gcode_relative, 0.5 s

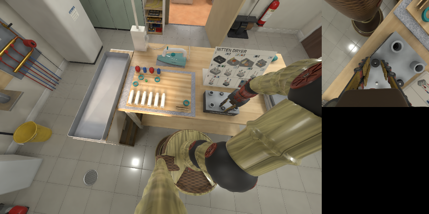R 353 -244 85, 0 0 -100, 76 65 0, 36. Base. Camera 32 193 797, 38 2 -92, 6 -100 0

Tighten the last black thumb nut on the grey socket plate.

G91 G1 X0.3 Y-0.4 Z-0.1 A0.0 B0.3 C0.3 S0.2
